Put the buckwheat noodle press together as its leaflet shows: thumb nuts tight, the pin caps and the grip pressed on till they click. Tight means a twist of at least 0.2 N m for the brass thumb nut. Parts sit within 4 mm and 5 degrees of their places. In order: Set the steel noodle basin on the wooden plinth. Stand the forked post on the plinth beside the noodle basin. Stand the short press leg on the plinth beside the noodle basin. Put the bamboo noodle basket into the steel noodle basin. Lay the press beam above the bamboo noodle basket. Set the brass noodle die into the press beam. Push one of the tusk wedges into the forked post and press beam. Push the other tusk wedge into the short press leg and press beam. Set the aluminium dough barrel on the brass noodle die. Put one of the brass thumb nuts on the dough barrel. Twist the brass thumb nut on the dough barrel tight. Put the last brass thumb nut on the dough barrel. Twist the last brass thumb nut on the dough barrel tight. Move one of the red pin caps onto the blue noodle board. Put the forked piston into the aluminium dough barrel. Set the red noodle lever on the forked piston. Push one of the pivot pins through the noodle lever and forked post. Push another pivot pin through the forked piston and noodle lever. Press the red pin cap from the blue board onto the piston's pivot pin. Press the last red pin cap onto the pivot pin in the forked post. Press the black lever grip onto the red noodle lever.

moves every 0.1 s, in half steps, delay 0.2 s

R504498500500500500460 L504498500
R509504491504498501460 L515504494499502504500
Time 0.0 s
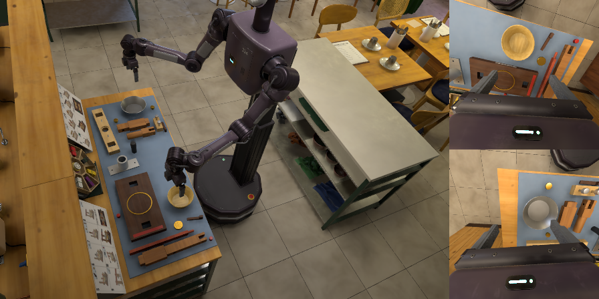C552 R406817615500600500554500416110e496769601 L487812432500600500555500416110e556766483

R517512478511496505460 L532516484496504513500
R529524460517492510500 L559528473490510519500
R542534444524488515500 L582534462485518524500
R548540432524482517460 L598538458477526527500
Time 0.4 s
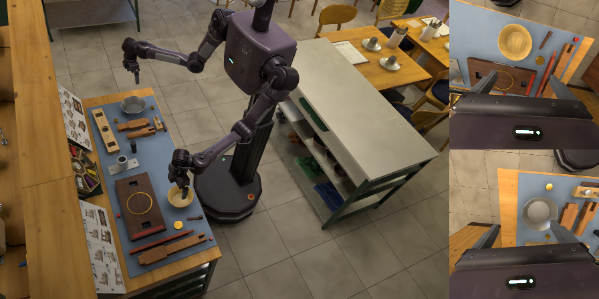C552 R409820610496600508557508418095e502771602 L493815429492600496551501414110e563770485

R551544425522478517460 L604538459471536528500
R549548423518476516460 L601532471473546526500
R547552424512474515472 L597522484475552523500
R535556439508476513500 L591512501476554521500
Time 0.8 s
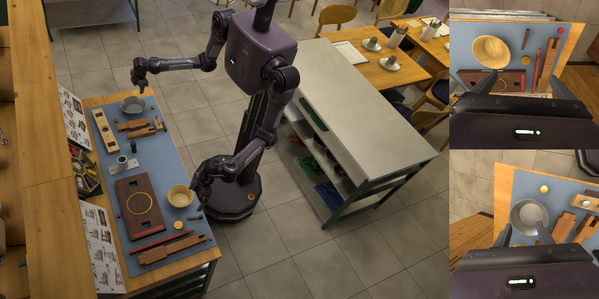C552 R420830594481595523566530432037e515773613 L516823421470594483527491404110e596774484

R519558461503480510500 L585502516478556519500
R506552481501484506500 L579496533484558520500
R497538494500488502500 L572494545488558520500
R496520500 L565494552493558521500
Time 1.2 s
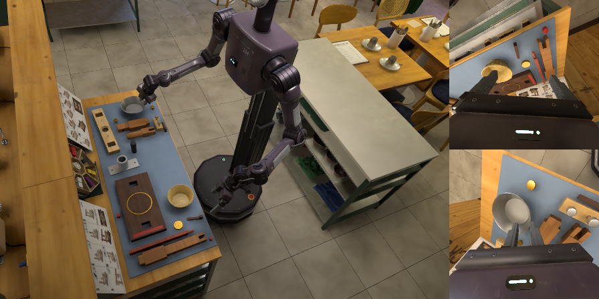C552 R425843584470592524574538444023e516772618 L535825424449585487486476404110e624766487

R498506500498498500500 L560492559498558520500
L554490558504552520500
R502500502 L545492553506546517500
L531494542506536513500e521474471
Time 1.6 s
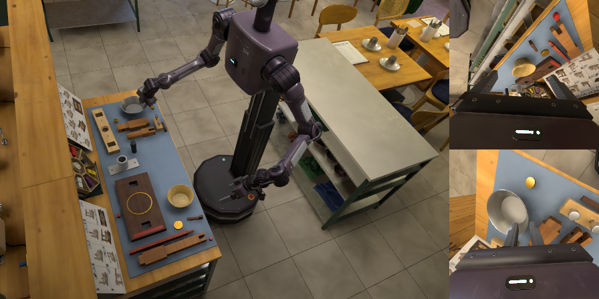C552 R424845584469592522575538446023e515772618 L548823436435576510452469418110e636758487

L522494530505524509500e519474471
L512496519505512505500e510484481
hold
hold
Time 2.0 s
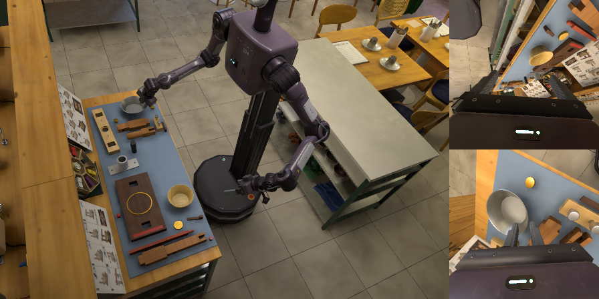C552 R424845584469592522575538446023e516772618 L553822443433570526439468428110e640753483

L500498502500500500500
hold
hold
R502498504 L502498502
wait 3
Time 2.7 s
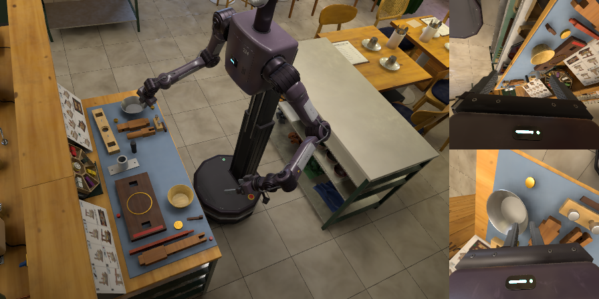C552 R424845584469592522575538446023e516772618 L553822443433570526439468428110e640753483

R495526505
R487552508
R485566510
R485568510500498502500
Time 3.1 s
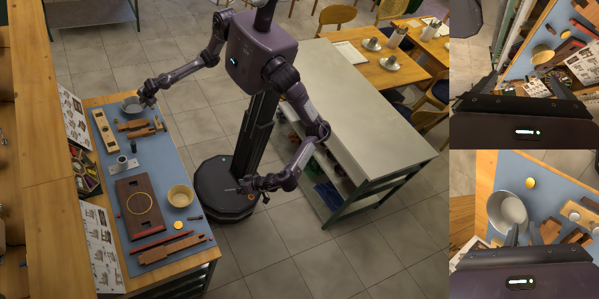C552 R423850585469593522575538446023e514772616 L554822443433570526439468428110e640753483

R487558510
R491542509
R497522506 L502498504
hold
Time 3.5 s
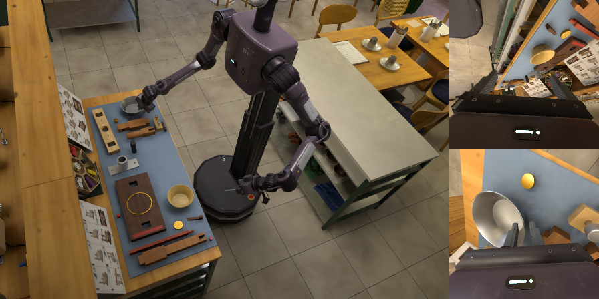C552 R420863587469592523575539447023e509772611 L553822443433570526439468428110e640753483

hold
R502498502500500500477
hold
hold
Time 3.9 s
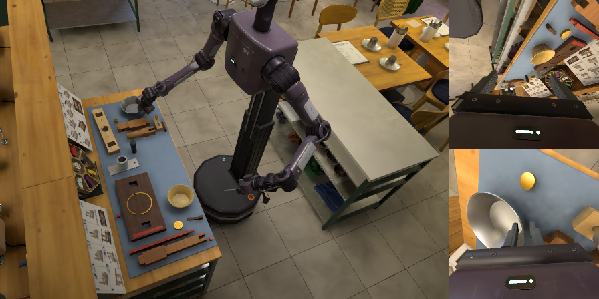C552 R419865587468592522575539447023e508772611 L554822443433570526439468428110e641753483

hold
hold
hold
hold
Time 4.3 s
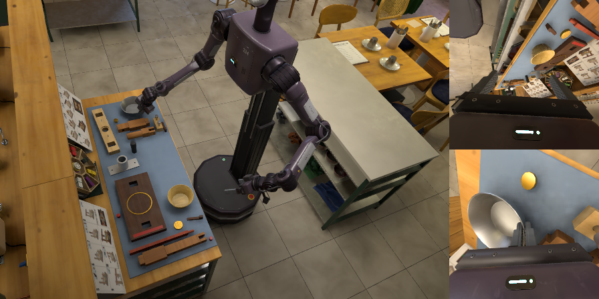C552 R419865588468592523575539446005e508772611 L553822443433570526439468428110e640753483

hold
R502478500
R504454498
R503434490
R509426477
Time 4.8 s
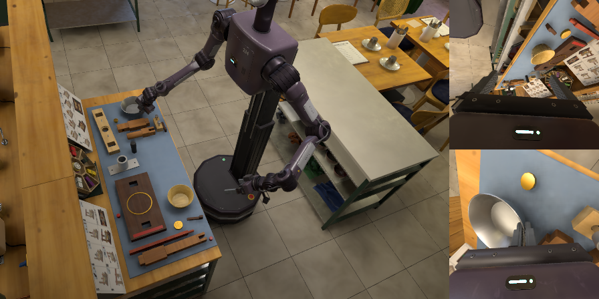C552 R420862587469592522576538447005e510772613 L553822443433570526439468428110e640753483

R518422451
R525422428500498500500
R530428414500484500500
R529432410500466500500
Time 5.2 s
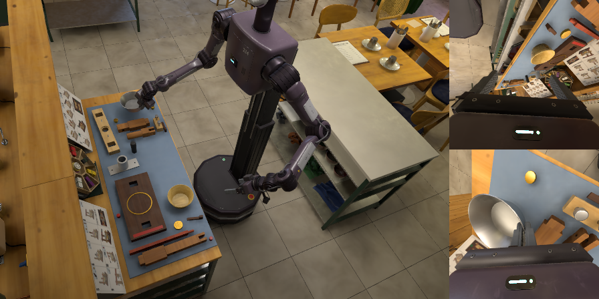C552 R423846579469592522576538447004e512772615 L554822443433570526439468428110e641753483

R531436409500452500500
R531436409498444500500
R531438411498440500500
R531440411500440500500
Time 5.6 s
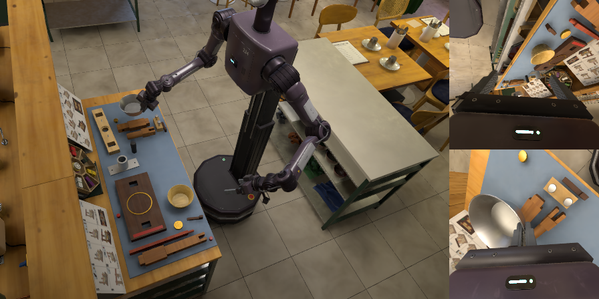C552 R429831559464593512588538471005e513772616 L553822443433570526439468428110e641753483

R531440411500440500500
R531440411498440500500
R532440415498446500500
R532442419498452500500
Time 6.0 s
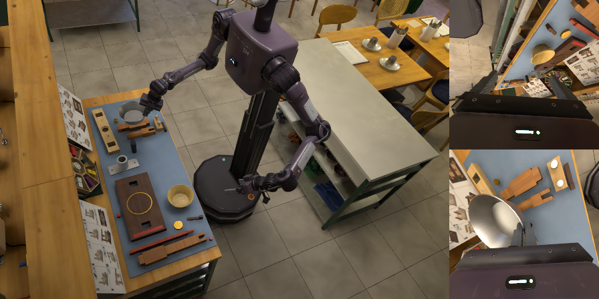C552 R436818538463593495592537514005e515774609 L553822443433570526439468428110e640753483

R527446428498466500500
R525456439500480500500
R519466455500490502500
R512476470
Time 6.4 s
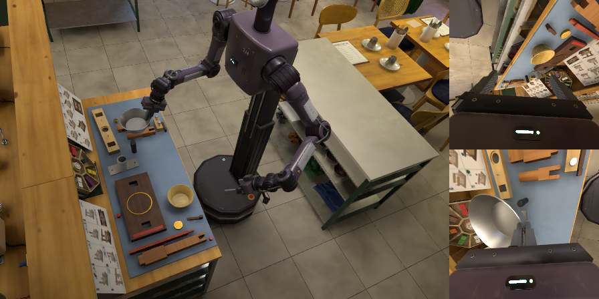C552 R443806521467593483583537541005e516775597 L554822443433570526439468428110e641753483

R506486487
hold
R500498504498500500500
hold
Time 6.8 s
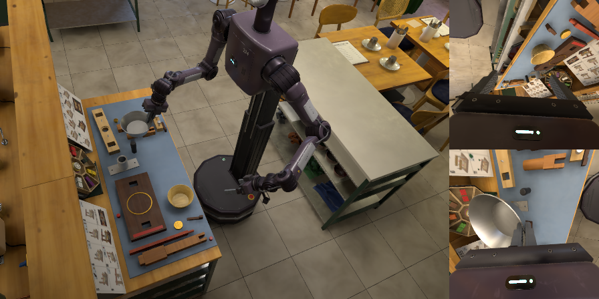C552 R445802515467593482582537544004e514775595 L553822443433570526439468428110e641753483

hold
hold
B504506502
B510516505
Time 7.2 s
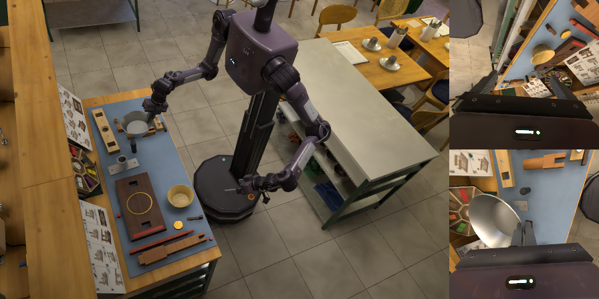C552 R445802515468593482582537544004e514775595 L554822443433570526439468428110e641753483

B516527509
B522537512
B526545514
R503498494500500502500 B529550515
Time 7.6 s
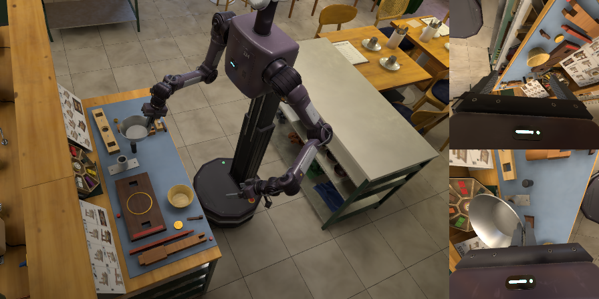C552 R447802500468593480581537545005e513775580 L557821431433570524441468426110e643753471

B531552516
B530551516
B528547516
B525542514
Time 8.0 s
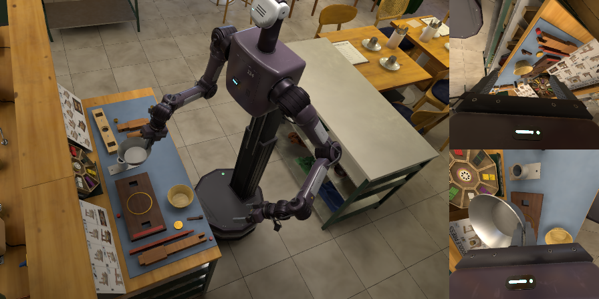C552 R451802466469593480578537550005e514775552 L565822402431570521444468423110e648753449

B520534511
B514525507
B508513504
hold
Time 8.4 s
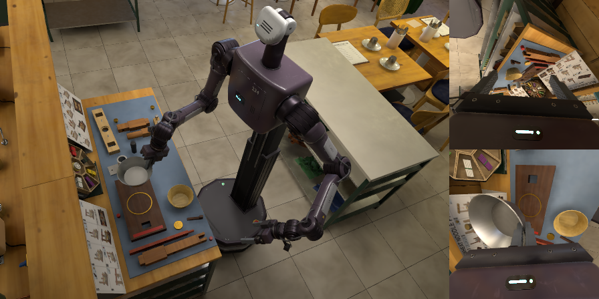C552 R456802443469593479577537552005e516775532 L571822384431570519447468421110e653753434

hold
hold
hold
hold
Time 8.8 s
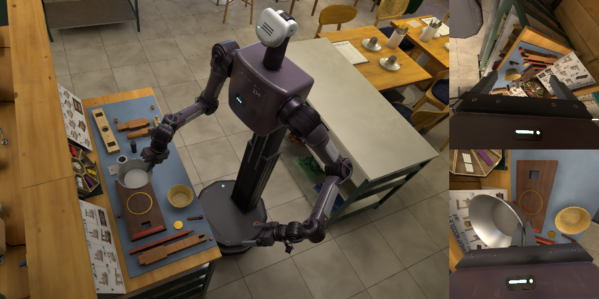C552 R455802444470593478577538552005e516775531 L571821385431570518447468421110e653753433

hold
hold
hold
hold
